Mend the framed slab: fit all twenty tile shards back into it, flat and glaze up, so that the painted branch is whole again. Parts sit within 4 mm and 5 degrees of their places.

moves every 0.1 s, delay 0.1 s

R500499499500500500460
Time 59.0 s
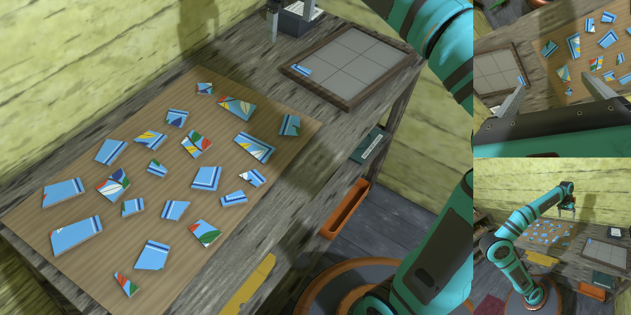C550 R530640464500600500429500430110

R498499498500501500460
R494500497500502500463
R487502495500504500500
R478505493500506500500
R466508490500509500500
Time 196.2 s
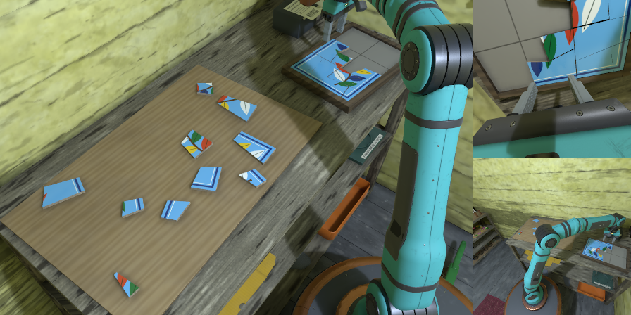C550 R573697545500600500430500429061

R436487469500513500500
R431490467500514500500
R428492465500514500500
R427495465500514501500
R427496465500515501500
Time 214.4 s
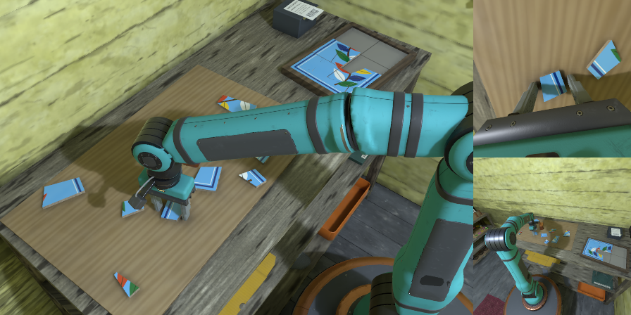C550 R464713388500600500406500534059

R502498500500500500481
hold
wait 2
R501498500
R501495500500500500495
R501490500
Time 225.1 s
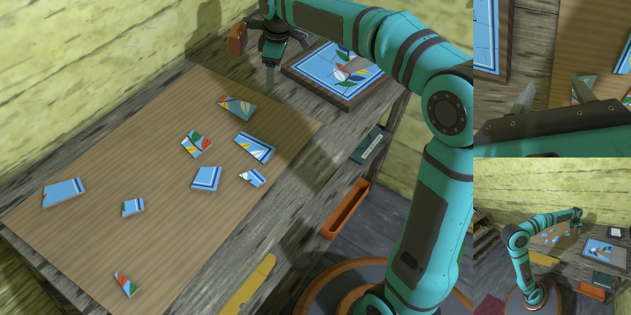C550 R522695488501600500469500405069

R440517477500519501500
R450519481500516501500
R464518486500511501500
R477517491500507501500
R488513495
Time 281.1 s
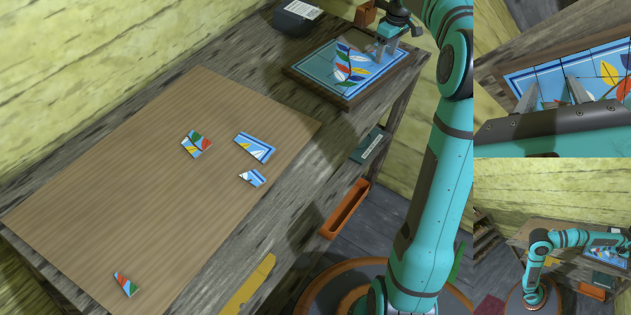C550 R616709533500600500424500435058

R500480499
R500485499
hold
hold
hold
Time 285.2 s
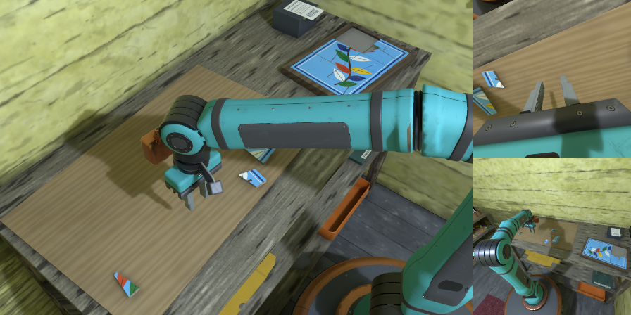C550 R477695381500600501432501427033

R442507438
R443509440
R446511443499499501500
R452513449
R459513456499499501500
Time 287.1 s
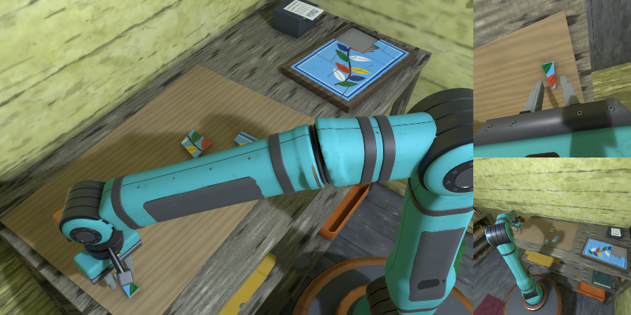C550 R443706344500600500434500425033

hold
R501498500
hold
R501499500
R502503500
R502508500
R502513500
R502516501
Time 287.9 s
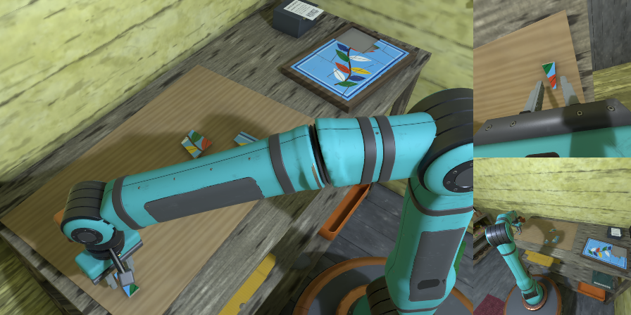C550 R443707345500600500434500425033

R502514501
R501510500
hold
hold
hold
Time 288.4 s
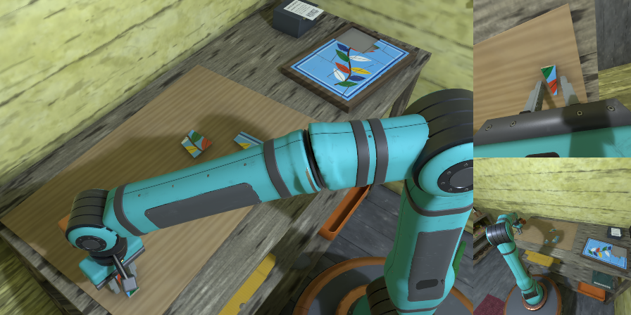C550 R443712345500600500434500425033

hold
R502499500500500500481
hold
hold
hold
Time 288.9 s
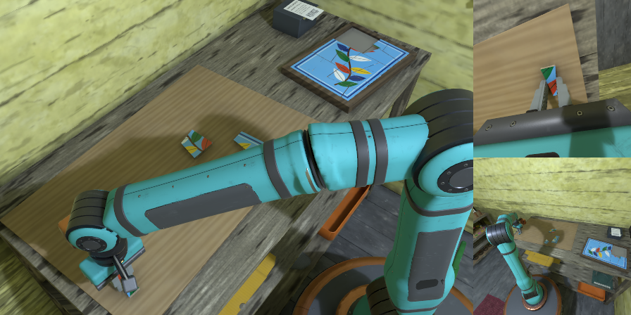C550 R444713345500600500434500425018

R501496500
R501493500501500500495
R501488500
R501484500
R501485500
R501489500
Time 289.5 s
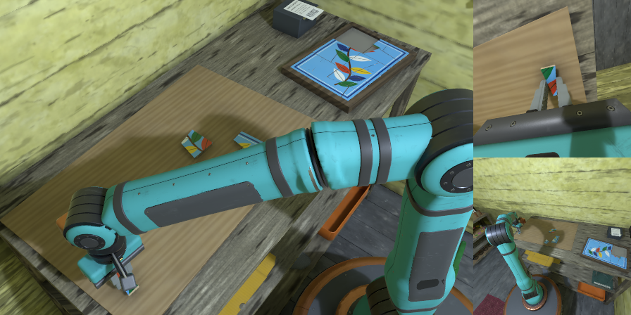C550 R444709345500600500434501425018

hold
hold
hold
R502496502
R505492505499499500500
R511488513499497500500
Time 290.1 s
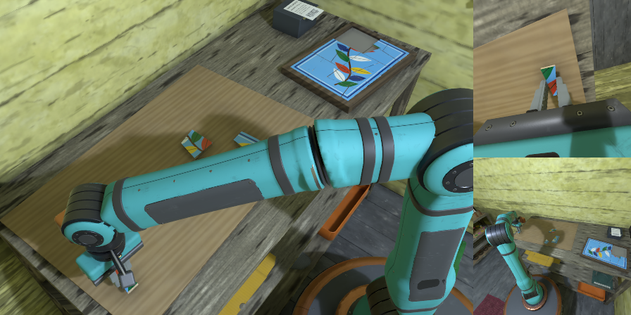C550 R444707345500600500434501425018

R519486521500496501500
R529485533500494501500
R538485543500492500500
R545486553500490500500
R550488559501488500500
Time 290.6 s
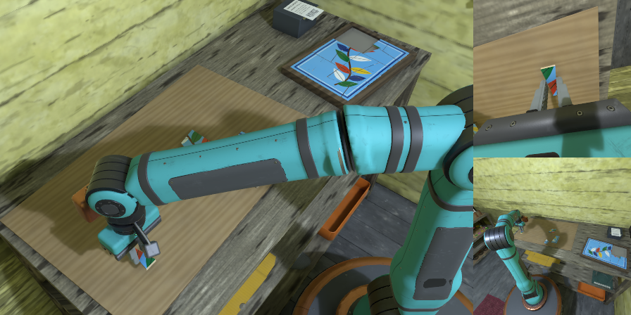C550 R453702357500600499440499420018

R553489563501487500500
R554491565501487500500
R555492566501487500500
R555493566501488500500
R556494566501488499500
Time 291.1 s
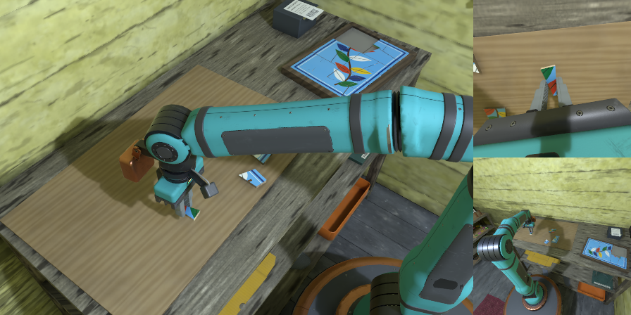C550 R475698383499600499456499410018

R556495566501487499500
R556495566501487499500
R555496566501487500500
R555496566501487500500
R556497566501487499500
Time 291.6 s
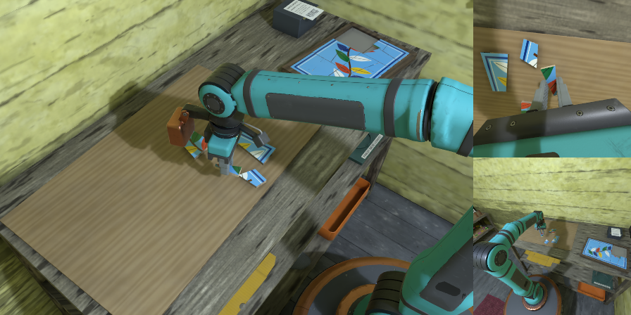C550 R497697411499600499473499404018

R556497566501487499500
R556497566501487499500
R555498566501487500500
R555498567501487499500
R555499567501487499500
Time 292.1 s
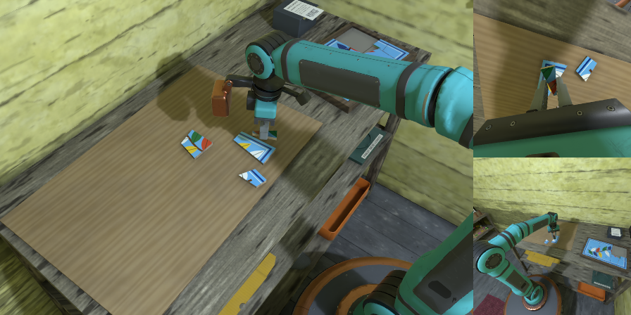C550 R519696439499600499491499400018

R556499567501488499500
R556500567501488499500
R556500566501487499500
R555501566501487499500
R555500567501487499500
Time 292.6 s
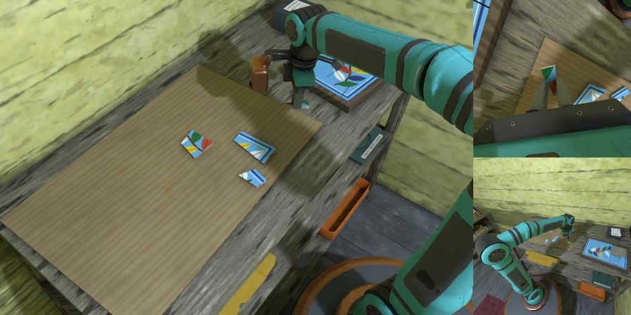C550 R542696466499600499510499400018

R555501567501487499500
R555502567501487499500
R555502567501487499500
R555503566501488500500
R555503566501488500500
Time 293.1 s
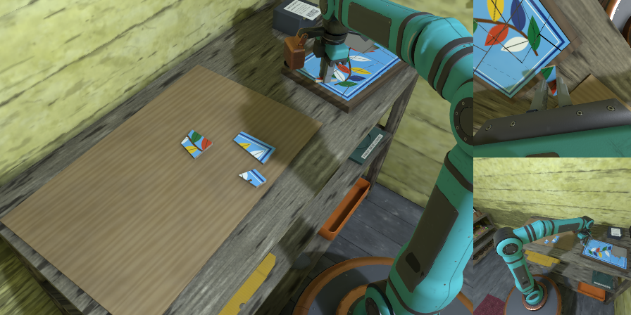C550 R564697494500600499528500404018

R555504566501487499500
R555505566501487499500
R554506566501487499500
R553507564501488499500
R550508561501488499500
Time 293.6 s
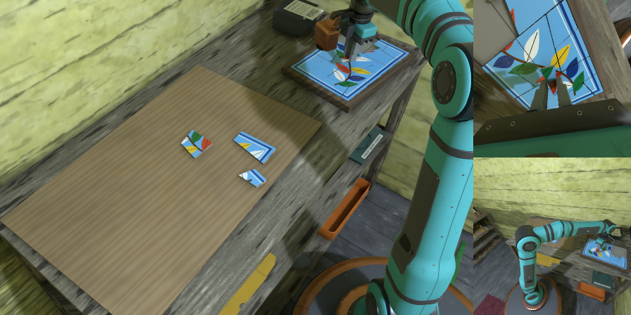C550 R586699522499600500545500411018

R545510554500490499500
R539511546500491499500
R529511536500493499500
R521510525501495500500
R512508515501497500500
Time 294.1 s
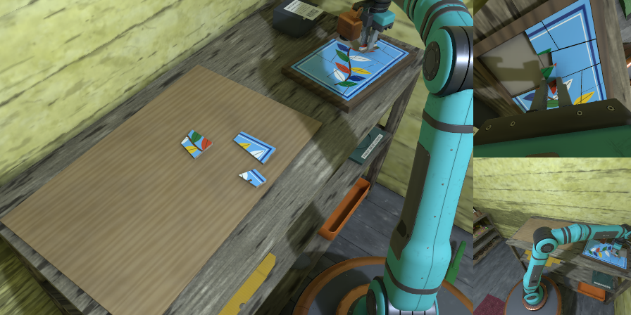C550 R603704542500600499557499418018

R507505507
R503503502
R501501500
hold
hold
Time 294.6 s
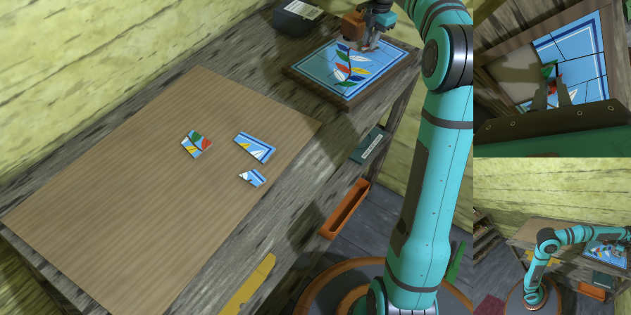C550 R605706545500600500558500419018

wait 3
R499498498
hold
R499498498
hold
hold
R500500498
R500502499
R500504499
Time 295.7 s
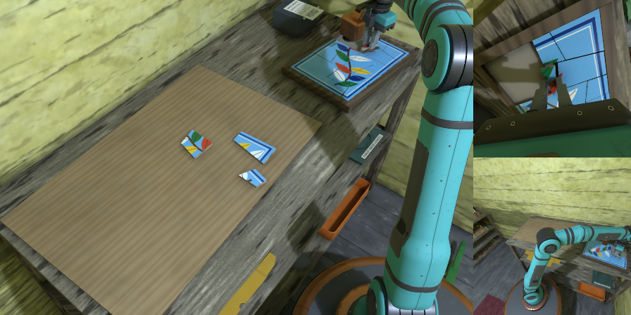C550 R605706545500600500558500419018

R500505499
R501504497
R502502496
R502501496
R502500497
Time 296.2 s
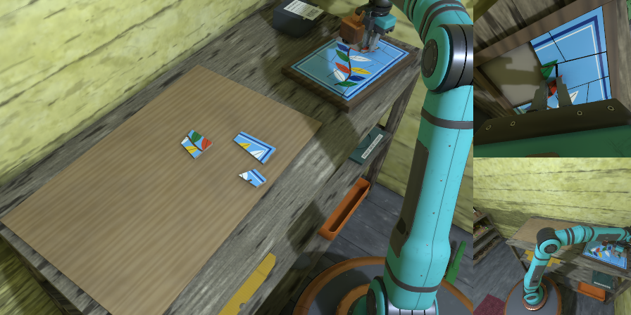C550 R605708544500600500558500419018

R501500498
hold
hold
hold
R500498499500500500510
R500498499500500500506
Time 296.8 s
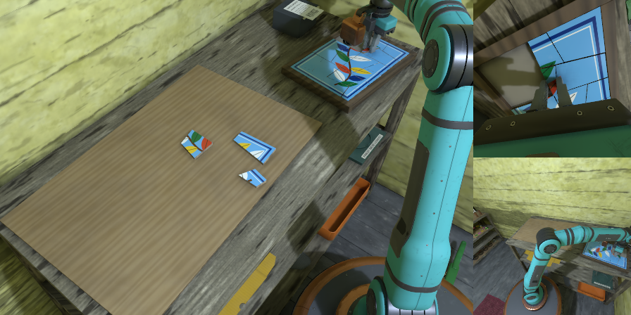C550 R606709544500600500558500419018

hold
hold
R500495498
R500489498
R500483498
R500480499
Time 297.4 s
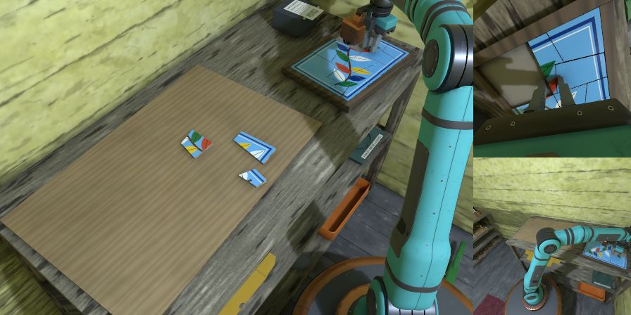C550 R606708544500600500558500419024

R500483499
R500488499
R500494499
hold
hold
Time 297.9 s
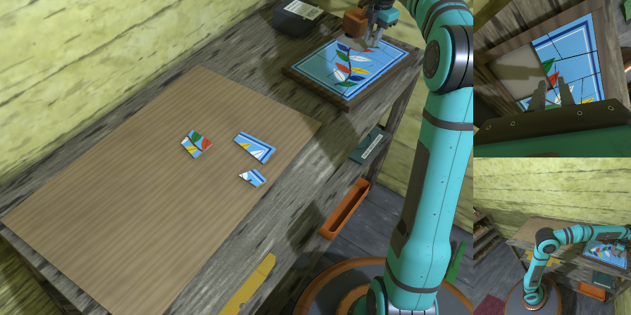C550 R606703544500600500558500419024

R498495498500500500540
R496491495500501500540
R488487490500504500540
R479484483500507500540
R466484474500510500540
R455485466500513500540
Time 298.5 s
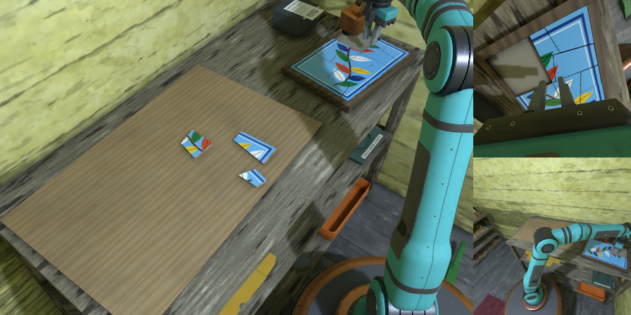C550 R601699541500600500554500416024

R446486459500516500540
R440488454500518500522
R436489451500520500500
R433491449500520500500
R433493449500520501500
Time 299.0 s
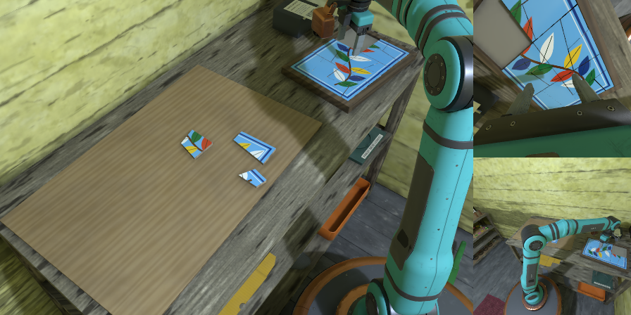C550 R581694525501600500535500406076

R432494449500520501500
R432496448500521501500
R432497448500521501500
R432498448500520501500
R432498449500520501500
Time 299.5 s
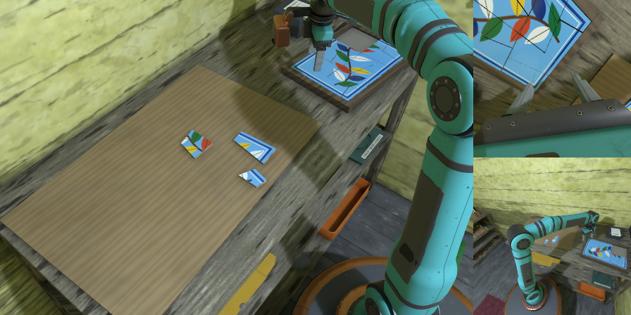C550 R553693504501600500505500400076

R432499449500520501500
R432500449500521501500
R432501449500521501500
R431503449500520501500
R431504449500520501500
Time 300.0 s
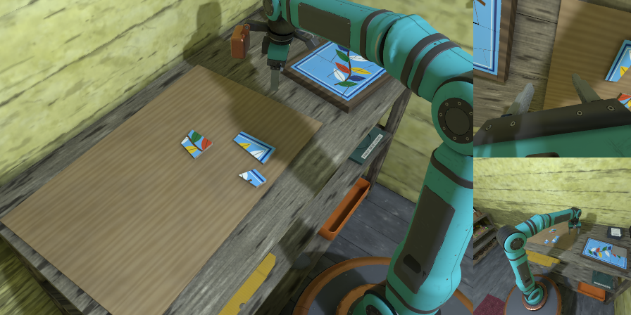C550 R525693483500600500476501403076

R432504448500520501500
R433506449499520501500
R433508449499520501500
R435510452499520501500
R438512454500519500500
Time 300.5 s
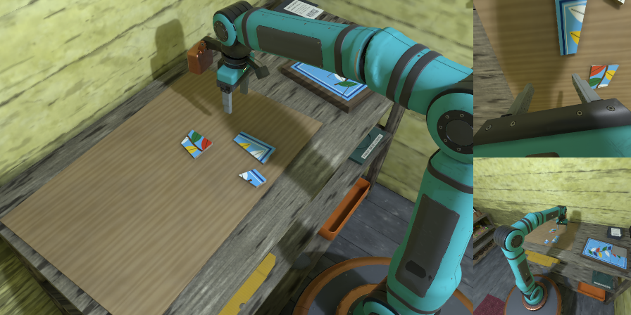C550 R497695462500600500449501414076

R446514459500516500500
R454516465500514501500
R466516474499510501500
R477515483499507501500
R487513491
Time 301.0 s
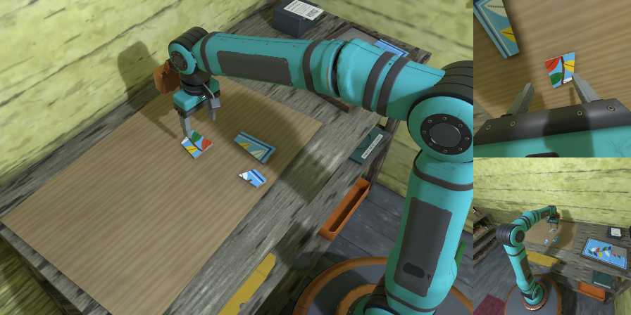C550 R475702445501600501431501428076

R494509495
hold
hold
hold
hold
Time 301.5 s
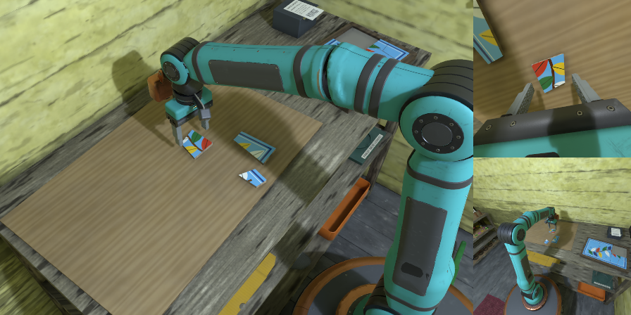C550 R472705443500600500428500430076

hold
R501499500
R502499501
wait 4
R501503500
R501508500
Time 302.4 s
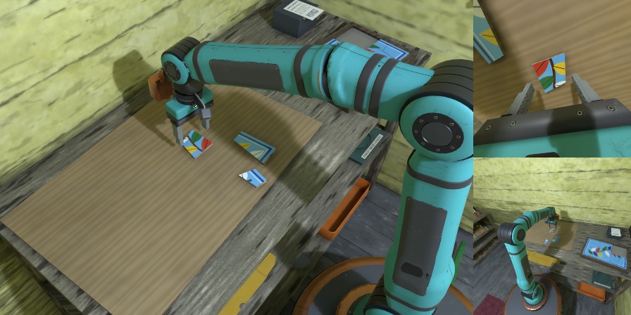C550 R472706443500600500428500430076

R501514500500501500500
R501516500
R501514500
R501510499
R501505499
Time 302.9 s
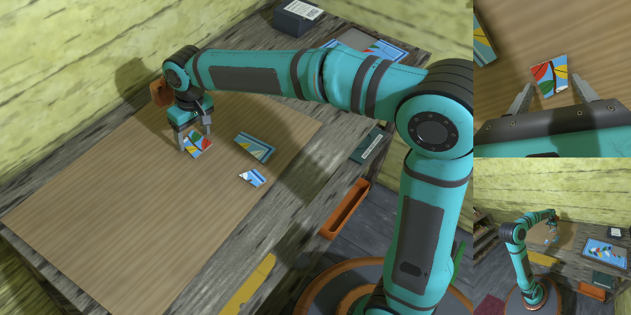C550 R472711443500600500428500431076

R501502499
hold
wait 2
R501499500500500500481
hold
hold
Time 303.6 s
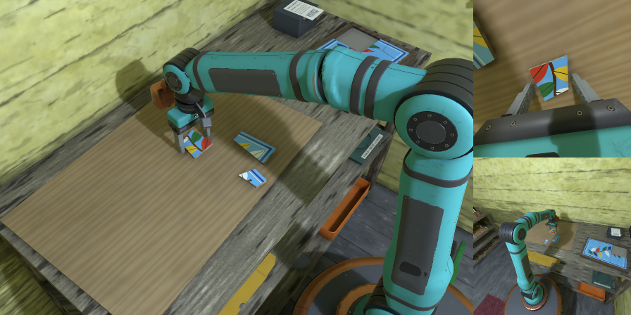C550 R472713443500600500428500431076

hold
R501496500
R501492500501500500495
R501488500
R500484499
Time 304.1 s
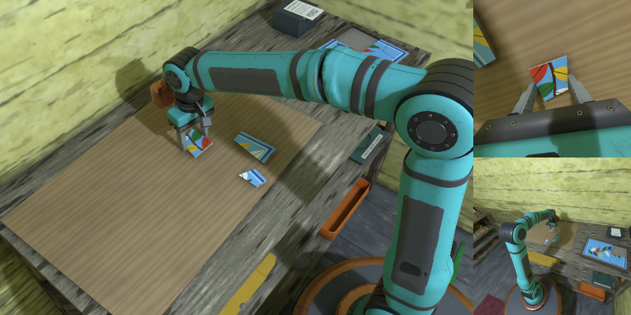C550 R472711443500600500428500431061

R500485499
hold
hold
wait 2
R503495501
R505491503500501500500
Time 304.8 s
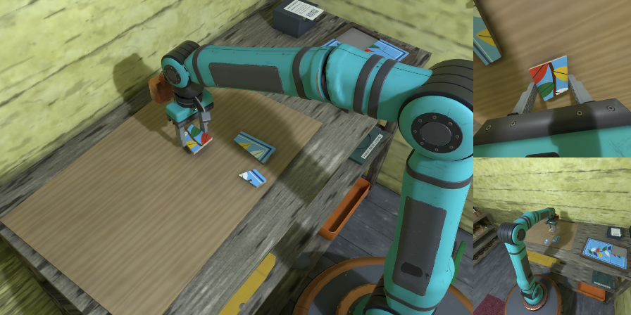C550 R472708443500600500428501431061

R512486509500504500500
R520484516500507500500
R533484526500512500500
R543485535500516500500
R553487543500519500500
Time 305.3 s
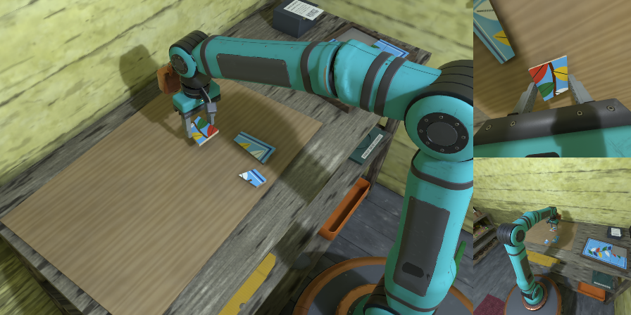C550 R478703448500600500423500436061

R559489549500521500500
R563491552500522500500
R565493553500523500500
R565494553501524499500
R566496554501524499500
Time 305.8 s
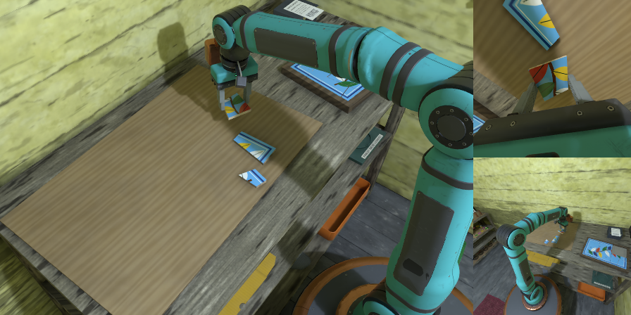C550 R504699470499600499406499465061

R566497554501524499500
R566498554500524499500
R566498554500524499500
R566499554501524499500
R566500554501524499500
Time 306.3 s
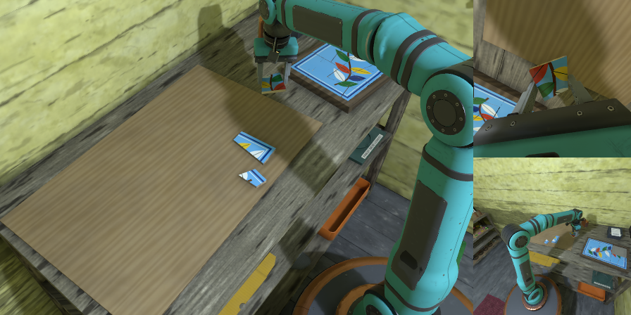C550 R528698491499600499400499496061

R566500554501524499500
R565501554500524499500
R565502554500524499500
R565503554501524499500
R566503553501524499500
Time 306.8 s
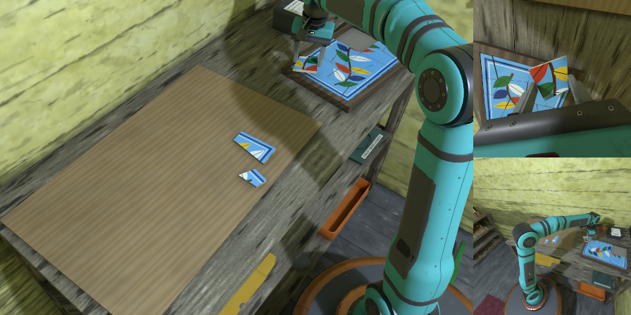C550 R554699514499600499405500530061

R565504553501523499500
R564505553500523499500
R562506552500523499500
R559507549500522499500
R553508543501520500500
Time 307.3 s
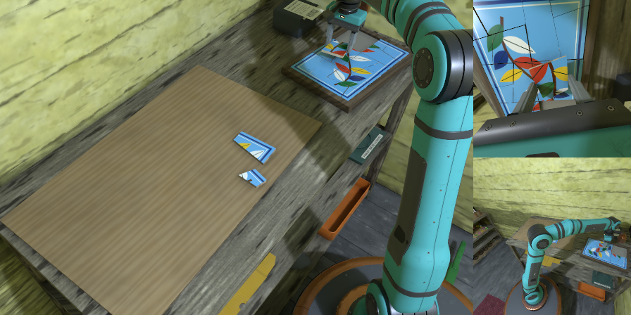C550 R581701537500600499420500560061

R546508537501517500500
R535508528501513500500
R526507520500509499500
R515506512500505499500
R508504506500503499500
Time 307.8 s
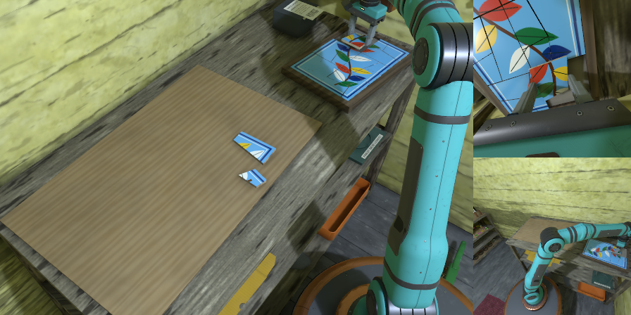C550 R599705552500600500436500577061

R503502502
hold
hold
hold
R500498499
